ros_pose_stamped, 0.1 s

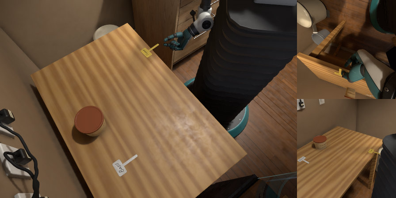R -61 -381 766, 39 -92 2, 6 1 -100, 6, tips 15 31 124, 16 61 125, 6 43 73, -10 40 65, -21 39 59. Camera 682 -314 1613, -42 -11 -90, -17 98 -4
pose: {position: {x: -0.0615, y: -0.3813, z: 0.7657}, orientation: {x: -0.120, y: 0.691, z: -0.695, w: 0.160}}
gripper: {position: 0.0064}
thumb: {thumb_x: 0.0153, thumb_y: 0.0308, thumb_z: 0.1237}
index: {index_x: 0.0157, index_y: 0.0611, index_z: 0.1247}
middle: {middle_x: 0.0064, middle_y: 0.0433, middle_z: 0.0731}
ring: {ring_x: -0.0102, ring_y: 0.0401, ring_z: 0.0655}
little: {little_x: -0.0209, little_y: 0.0389, little_z: 0.0590}

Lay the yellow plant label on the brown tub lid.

pose: {position: {x: -0.0558, y: -0.3904, z: 0.7610}, orientation: {x: -0.158, y: 0.690, z: -0.688, w: 0.162}}
gripper: {position: 0.0091}
thumb: {thumb_x: 0.0151, thumb_y: 0.0290, thumb_z: 0.1248}
index: {index_x: 0.0155, index_y: 0.0650, index_z: 0.1259}
middle: {middle_x: 0.0064, middle_y: 0.0433, middle_z: 0.0745}
ring: {ring_x: -0.0101, ring_y: 0.0402, ring_z: 0.0662}
little: {little_x: -0.0210, little_y: 0.0390, little_z: 0.0598}
